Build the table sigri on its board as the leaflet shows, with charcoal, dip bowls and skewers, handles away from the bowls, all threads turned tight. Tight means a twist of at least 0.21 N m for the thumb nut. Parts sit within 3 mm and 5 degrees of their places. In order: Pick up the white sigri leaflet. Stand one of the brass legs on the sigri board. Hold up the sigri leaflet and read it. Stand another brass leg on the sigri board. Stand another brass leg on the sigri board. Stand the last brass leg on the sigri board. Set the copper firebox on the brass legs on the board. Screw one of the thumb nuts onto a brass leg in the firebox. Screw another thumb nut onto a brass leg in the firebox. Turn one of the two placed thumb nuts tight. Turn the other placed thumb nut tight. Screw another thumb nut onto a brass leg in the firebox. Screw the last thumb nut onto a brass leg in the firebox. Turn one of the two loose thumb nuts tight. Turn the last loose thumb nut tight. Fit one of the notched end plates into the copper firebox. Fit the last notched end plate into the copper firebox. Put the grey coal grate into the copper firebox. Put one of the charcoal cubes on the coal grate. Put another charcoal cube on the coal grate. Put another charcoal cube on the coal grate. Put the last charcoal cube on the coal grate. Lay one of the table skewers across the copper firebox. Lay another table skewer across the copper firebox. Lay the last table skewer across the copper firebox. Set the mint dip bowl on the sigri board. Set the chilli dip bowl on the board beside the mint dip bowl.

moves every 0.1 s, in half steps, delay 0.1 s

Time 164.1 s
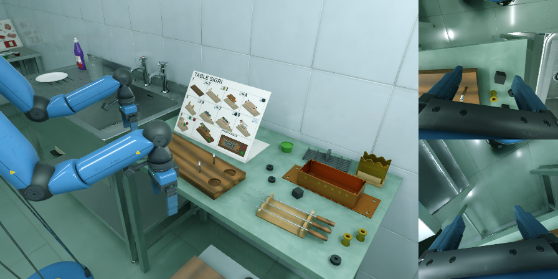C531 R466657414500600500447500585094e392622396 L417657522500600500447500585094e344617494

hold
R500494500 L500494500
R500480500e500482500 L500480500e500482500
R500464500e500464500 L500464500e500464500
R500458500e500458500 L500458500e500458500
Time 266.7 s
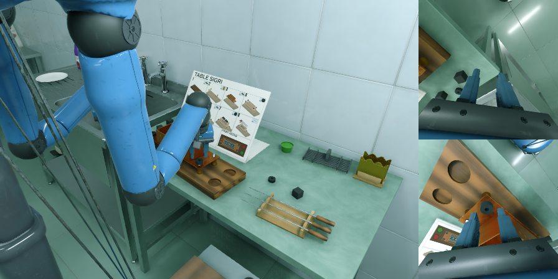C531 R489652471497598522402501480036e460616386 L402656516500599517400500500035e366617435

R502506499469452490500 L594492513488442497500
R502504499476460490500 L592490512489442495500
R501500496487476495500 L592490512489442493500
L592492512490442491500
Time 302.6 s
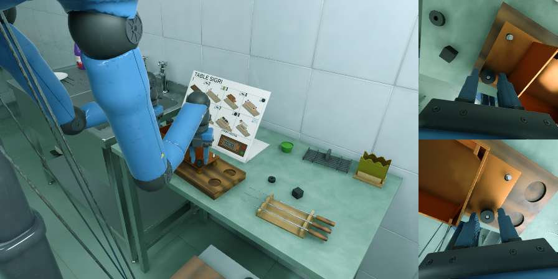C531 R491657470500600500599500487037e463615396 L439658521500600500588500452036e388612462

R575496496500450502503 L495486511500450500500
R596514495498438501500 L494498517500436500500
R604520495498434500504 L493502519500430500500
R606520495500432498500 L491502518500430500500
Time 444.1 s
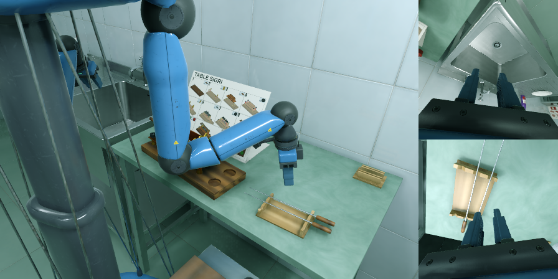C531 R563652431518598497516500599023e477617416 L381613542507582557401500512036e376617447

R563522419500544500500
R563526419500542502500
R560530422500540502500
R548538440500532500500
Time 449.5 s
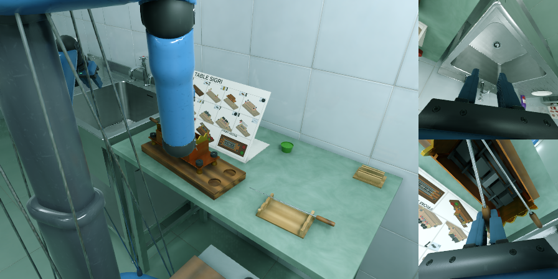C531 R469636517495598517405501469013e477615436 L381613542507582557401500512036e376617447

R409502546500446500500
R429520536500458500500
R453532524500472500500
R477524511500486502500
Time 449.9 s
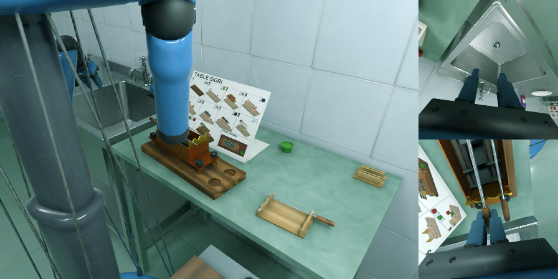C531 R450638526490599513424500435013e472611447 L381613542507582557401500512036e376617447

hold
hold
hold
hold
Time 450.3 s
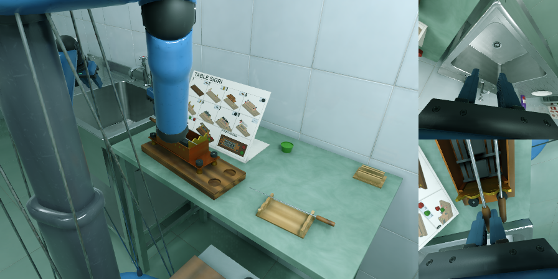C531 R447641527488599512429500430013e471611447 L381613542507582557401500512036e376617447

hold
R500512502500498498500
R500524500
R500524500
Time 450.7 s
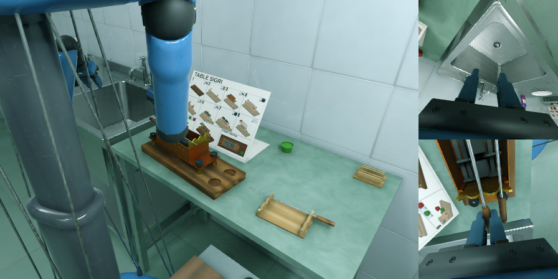C531 R447642528488599512429500430013e471611447 L381613542507582557401500512036e376617447

R502520500500500500510
R502512499500500500507
hold
hold
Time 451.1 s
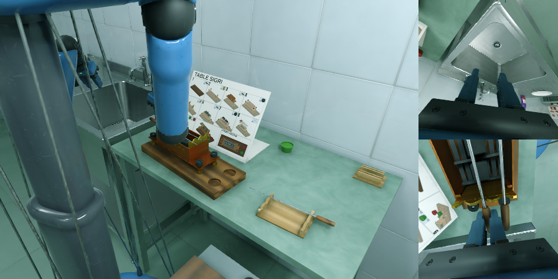C531 R447646528488599512429500430013e471612446 L381613542507582557401500512036e376617447

hold
hold
hold
hold
R500470500
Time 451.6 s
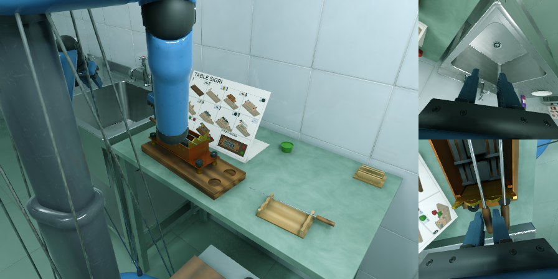C531 R447646528488599512429500429020e471612446 L381613542507582557401500512036e376617447

R507444496500506500500
R534454477500524500500
R566480458500542500500
R583492448502552500500
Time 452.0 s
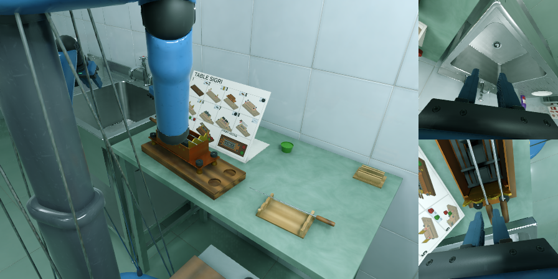C531 R452638524490599514421500439020e472612446 L381613542507582557401500512036e376617447

R590496444502556500503
R590498442502556500500
R590498444502556500500
R590498444500556500500
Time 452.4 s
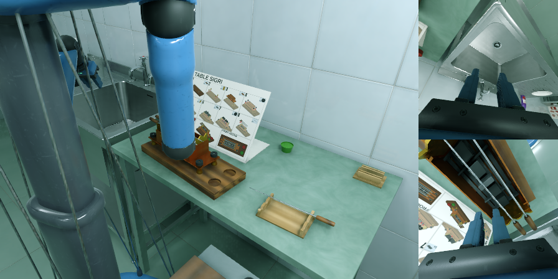C531 R472637512496598519403500477020e477616432 L381613542507582557401500512036e376617447

R588500443500558498500
R588502443500558498500
R589502439500556498500
R589506437500552498500
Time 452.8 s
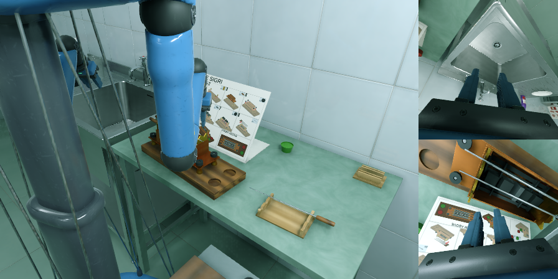C531 R492637499504598520402500521023e478617419 L381613542507582557401500512036e376617447

R586512435500550498500
R582516434500550500500
R580520433500548500500
R579522431499546498500
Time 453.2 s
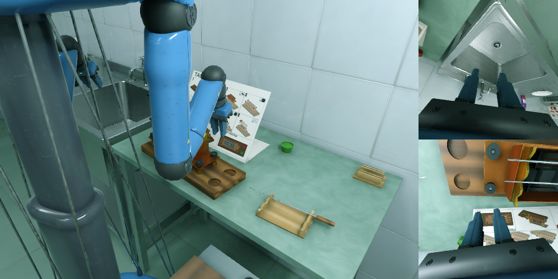C531 R511639485511598517418499557023e475617410 L381613542507582557401500512036e376617447

R577524428499546498500
R577526430498546500500
R577526430498544500500
R577526428498544500500
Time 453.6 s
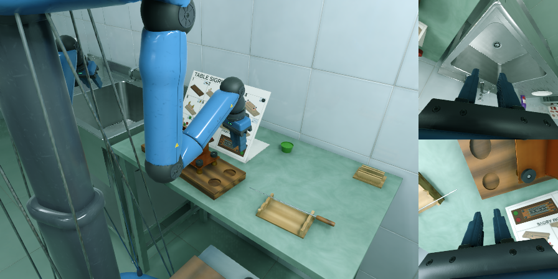C531 R528645469516598512442500582023e470616406 L381613542507582557401500512036e376617447

R577526428498546500500
R577526428498546500500
R577524428498544500500
R577524428498544500500
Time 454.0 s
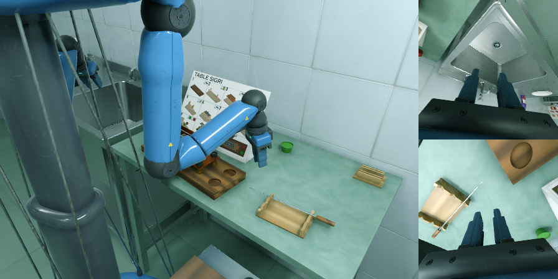C531 R545650453518598505473500596023e468616410 L381613542507582557401500512036e376617447

R577524430498544500500
R577524430500546500500
R575526428500546500500
R575526428498544500500
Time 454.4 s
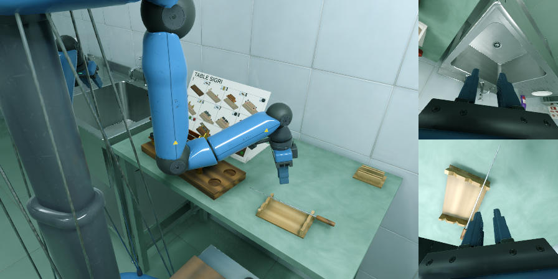C531 R561656437518598499508499600023e475617415 L381613542507582557401500512036e376617447

R577524430498544500500
R577524430500544500500
R575524430500544500500
R569522435500540500500
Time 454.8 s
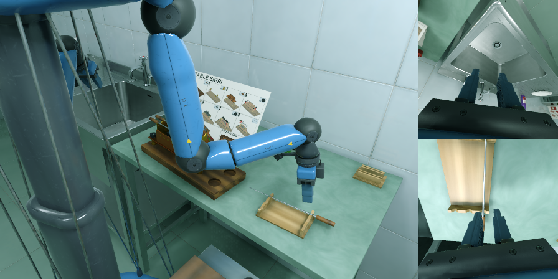C531 R578661421516599494541499591023e488616417 L381613542507582557401500512036e376617447

R559518444500534500500
R535508467498520500500
R511500490498506500500
hold
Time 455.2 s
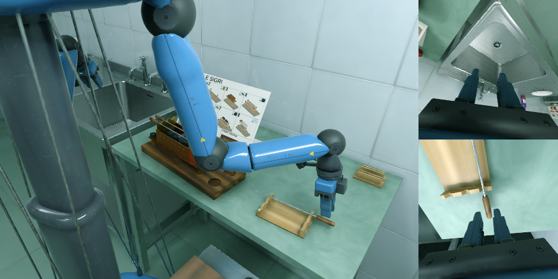C531 R588665412513599490559500581023e500614416 L381613542507582557401500512036e376617447

hold
hold
hold
hold
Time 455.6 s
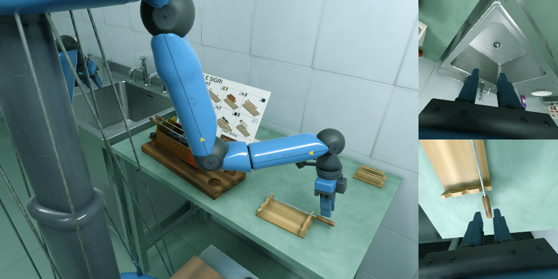C531 R588664412514599490559500581023e500614416 L381613542507582557401500512036e376617447

hold
R502522499
R502544499
R500550498
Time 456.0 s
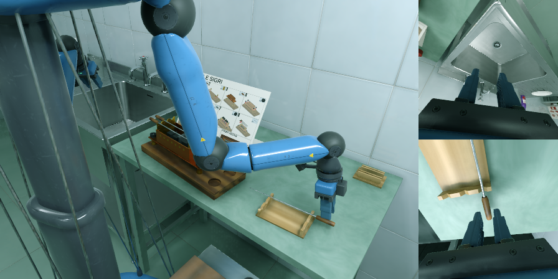C531 R588668412514599490559500581023e500614416 L381613542507582557401500512036e376617447

R500544498500498500478
R500526500
R500508500
hold
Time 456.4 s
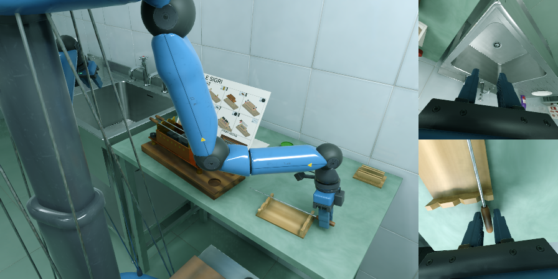C531 R588676412514599490558500581023e500614416 L381613542507582557401500512036e376617447

R498500500
hold
hold
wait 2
R498468501
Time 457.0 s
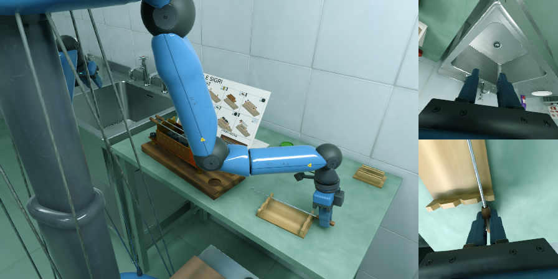C531 R588676412514599490558500581013e500614416 L381613542507582557401500512036e376617447

R492438506500496500500
R468438531500480500500
R441454558500464500500
R428464569500456500500
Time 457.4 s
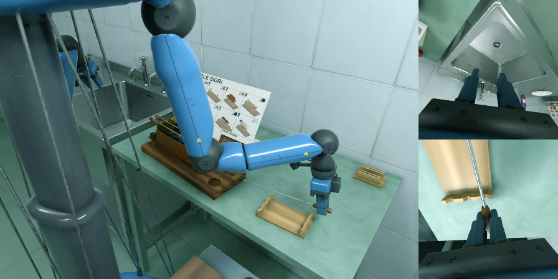C531 R583665416515598492549500587013e497615417 L381613542507582557401500512036e376617447

R425470572500452500500
R426474575500452502500
R427476573500454502500
R425474572500452500500
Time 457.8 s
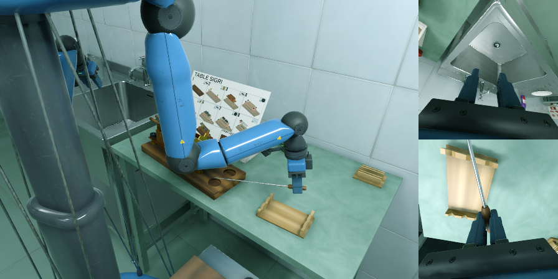C531 R567658432518598496515501599013e482617417 L381613542507582557401500512036e376617447

R425474572500452500500
R425474572500452500500
R424474574500452500500
R424474574500452500500
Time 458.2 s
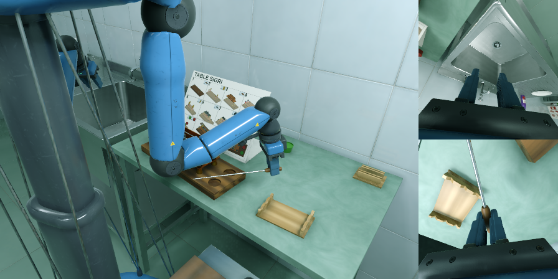C531 R550652448519598502479502598013e471617413 L381613542507582557401500512036e376617447

R424474574500452500500
R422474574501452502500
R422474574501452502500
R425472572500454500500
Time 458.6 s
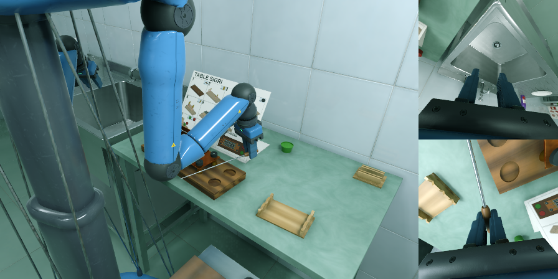C531 R533646464517598508446502584013e469616408 L381613542507582557401500512036e376617447

R424472574500452500500
R422474574502452500500
R422476574501452502500
R420478573500450502500
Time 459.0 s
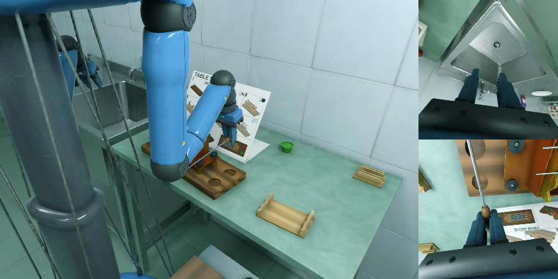C531 R517640480514598514420503559013e473616408 L381613542507582557401500512036e376617447

R418480573500450502500
R418486573501448502500
R416490572501448502500
R415494572500446502500
